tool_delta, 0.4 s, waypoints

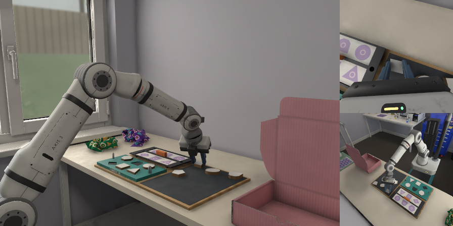R 110 381 1156, 20 86 47, 93 -1 -38, 32. Camera 417, 0 16 99, 100 1 0

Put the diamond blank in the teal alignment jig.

R510456455501500499495
